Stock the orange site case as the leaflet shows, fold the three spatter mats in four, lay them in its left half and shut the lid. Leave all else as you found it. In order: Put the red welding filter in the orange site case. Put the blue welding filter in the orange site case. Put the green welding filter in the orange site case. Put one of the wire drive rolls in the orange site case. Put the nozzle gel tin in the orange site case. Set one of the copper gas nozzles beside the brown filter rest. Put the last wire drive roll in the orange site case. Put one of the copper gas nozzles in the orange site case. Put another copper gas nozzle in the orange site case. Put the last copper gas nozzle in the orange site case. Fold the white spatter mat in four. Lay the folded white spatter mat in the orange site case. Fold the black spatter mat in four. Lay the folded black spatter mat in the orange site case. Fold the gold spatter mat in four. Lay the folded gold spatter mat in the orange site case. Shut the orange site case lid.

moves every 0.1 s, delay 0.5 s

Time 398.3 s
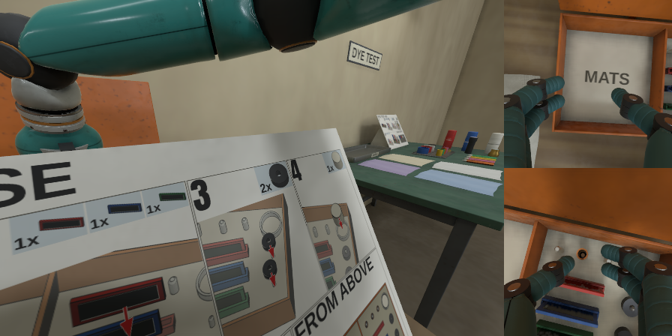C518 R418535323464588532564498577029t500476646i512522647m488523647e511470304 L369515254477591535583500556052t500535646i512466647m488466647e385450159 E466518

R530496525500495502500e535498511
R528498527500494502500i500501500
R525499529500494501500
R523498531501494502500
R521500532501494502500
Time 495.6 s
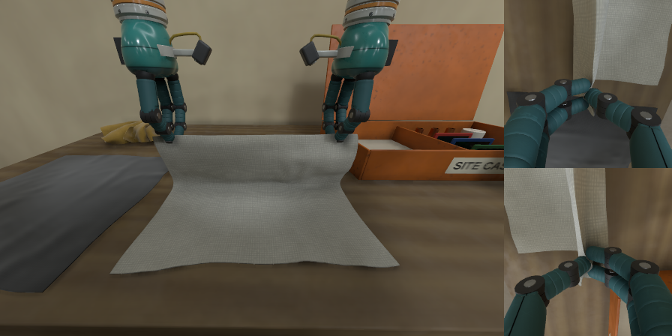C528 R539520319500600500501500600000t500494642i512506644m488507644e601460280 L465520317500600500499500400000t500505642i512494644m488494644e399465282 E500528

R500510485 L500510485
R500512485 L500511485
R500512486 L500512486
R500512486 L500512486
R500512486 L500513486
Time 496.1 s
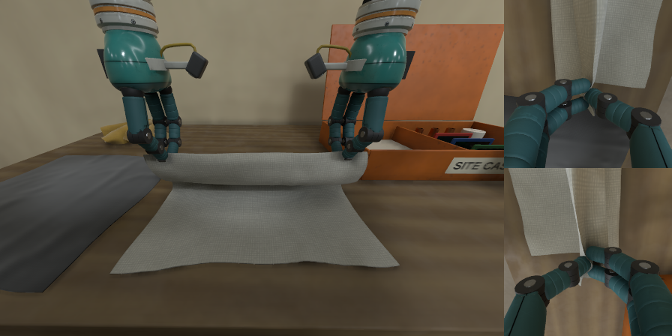C528 R538524310500600500501500600000t500495642i512506645m488506644e605461278 L465524308500600500500500400000t500505642i512494644m488494644e395467280 E500528

R500513486 L500513487
R500513487 L500513487
R500514487 L499513487
R500514488 L500514488
R500514489 L500515489
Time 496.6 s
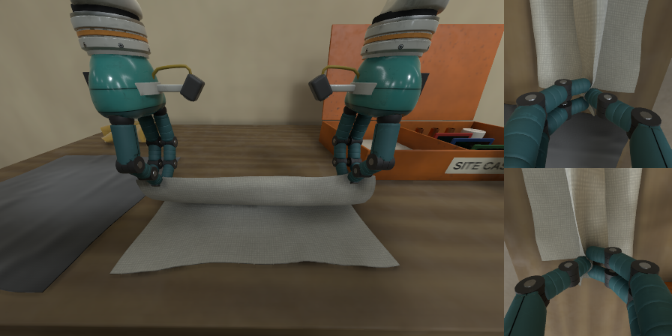C528 R538531302500600500501500600000t500495642i512506645m488506644e607463276 L465531300500600500499500400000t500505642i512494644m488494644e393470278 E500528

R500515489 L500515489
R500513490 L500513490
R500511492 L500511492
R500508494 L500508494
R500506496 L500506495
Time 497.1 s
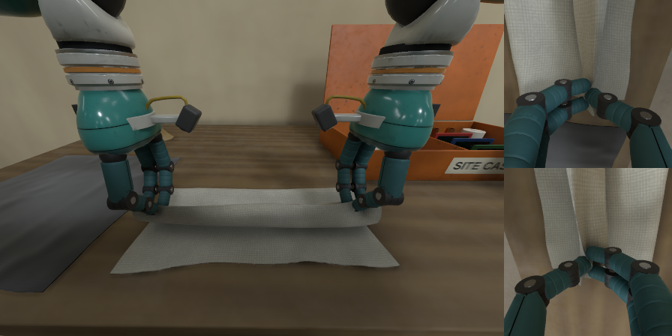C528 R538538295500600500501500600000t500495642i512506645m488506644e609467275 L465538293500600500499500400000t500505642i512494644m488494644e392475276 E500528

R500504498
L499501499
R501500500500500499500
hold
R500500500
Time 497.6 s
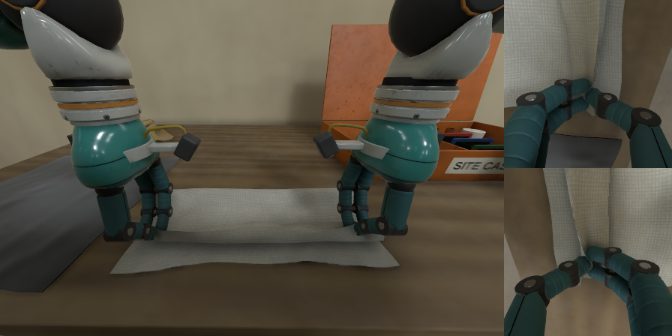C528 R538544291500600500501500600000t500495642i512506645m488506644e609471274 L465544289500600500499500400000t500505642i512494644m488494644e391479275 E500528

Rt500518490 Lt500482490
Rt500510494i500492496m500492496 Lt500490494i500507496m500507496
Rt500495500i500505500m500505500 Lt500505501i500495501m500495501
Rt500485503i500514502m500514502 Lt500515503i500486503m500486503
Rt500483503i500515502m500515502 Lt500518503i500484503m500484503
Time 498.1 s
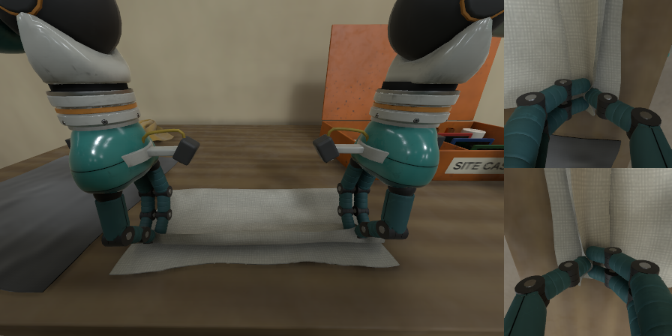C528 R538545290500600500501500600000t500495642i512506644m488506644e609471274 L465544288500600500499500400000t500505642i512494644m488494644e391479275 E500528

Lm500488502
Rt500494501i500505501m500505501 Lt500505500i500495500m500495500
Rt500499500 Lt500501500
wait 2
R500495500t500498500i500501500m500501500 L501495500t500501500i500498500m500498500
R500489500t500495500i500504500m500504500 L501489500t500504500i500495500m500495500
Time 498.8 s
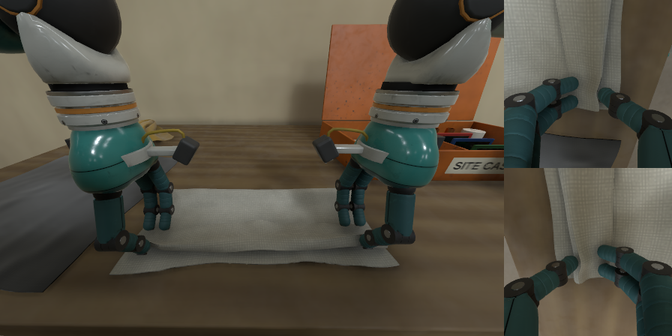C528 R538545290501600500501500600021t500481645i512518646m488519646e609471274 L465544288500600500499500400021t500520645i512482647m488481647e391479275 E500528

R500482500 L500482501
R500478501i500504500m500504500e501484500 L500478502t500504500i500496500m500496500
R500476503t500497500i500504500m500503500 L500477504t500503500i500497500m500497500
R500477505t500497500i500504500m500504500 L500477505500501500500t500504500i500496500m500497500
R500477507 L500477506i500497500
R500477508t500497500i500503500m500503500 L500477508t500503500i500497500m500497500
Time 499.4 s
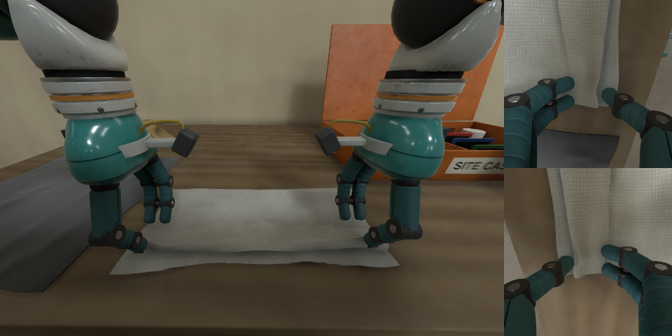C528 R538541290501600499501501600031t500475645i512523647m488524647e609470274 L465541288500600500499500400032t500525645i512476646m488476646e391478275 E500528

R500480507t500498500 L500480508m500498500
R500483507 L500483506
R500487505 L500487505m500499500
R500491503 L500491503
R500495502
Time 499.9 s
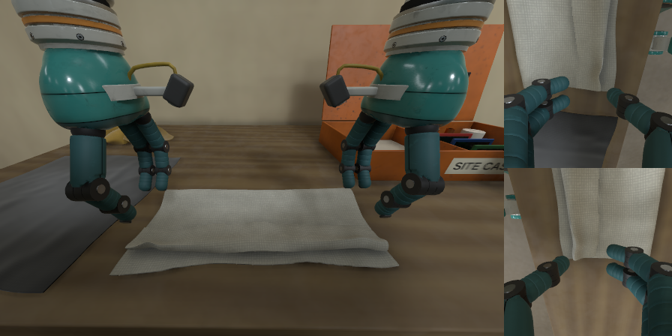C528 R538529293500600500501500600041t500470645i512529647m488529647e609463274 L465529291500600500499500400042t500530645i512471647m488472646e391471276 E500528

L500498501
hold
hold
R499504501i500499500m500499500 L501504501
R499508502t500505499i500495499m500496499 L501508502t500495499i500504499m500504499
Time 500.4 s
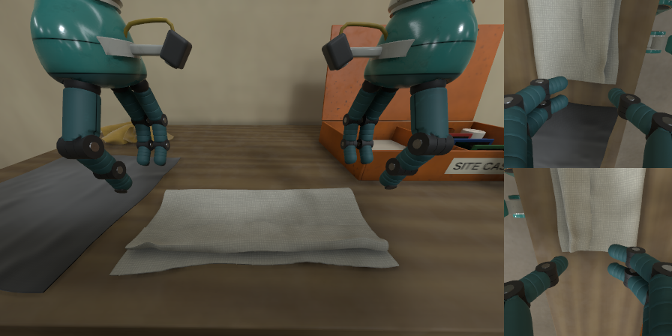C528 R538521295501600500501500600044t500469645i512530647m488530647e609459275 L465521293500600500499500400044t500531645i512470647m488470646e391467277 E500528

R500512503t500503500i500496500m500496500 L501512503t500497500i500503500m500503500
R500515504t500503500i500497500m500497500 L501515504t500496500i500505500m500504500
R500517505t500510498i500492498m500491498 L500517505t500496501i500504501m500504501
R499517505t500504500i500495500m500495500 L500517505t500496500i500504500m500504500
R499517505t500503500i500496500m500496500 L501516505t500495500i500505500m500505500
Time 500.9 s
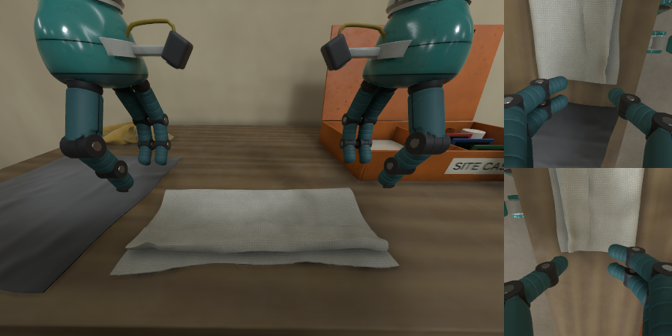C528 R538522296501600500501500600044t500469645i512530647m488530647e609459275 L465522294500600500499500400044t500531645i512470647m488470646e392467277 E500528

R499516505t500502501i500497501m500497501 L501517504t500495500i500505500m500505500
R500516504t500503501i500496500m500496500 L501517504t500495500i500505500m500505500
R500517503t500503501i500496500m500496500 L501517503t500495500i500505500m500505500
R500517502t500504500i500496500m500496500e499506501 L500517502t500498500i500502500m500501500
R500517501t500506498i500496499m500496499e499505501 L500516500t500492497i500507498m500506498e500505499
